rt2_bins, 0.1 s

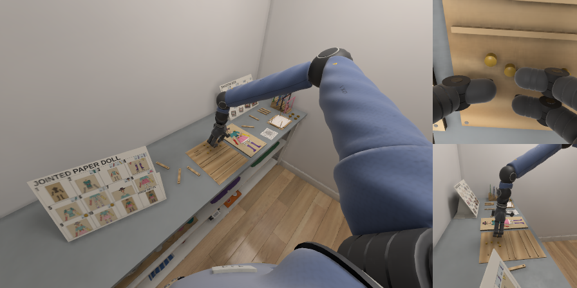R 863 -193 24, 16 8 -98, -50 87 -1, 16, tips 0 -20 159, 15 18 160, -15 18 160. Base. Camera 138 -24 732, 70 -16 -69, -22 -97 0

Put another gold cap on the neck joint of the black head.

0 128 128 127 128 128 128 228 128 128 128 128 128 128 128 128 128 128 128 128
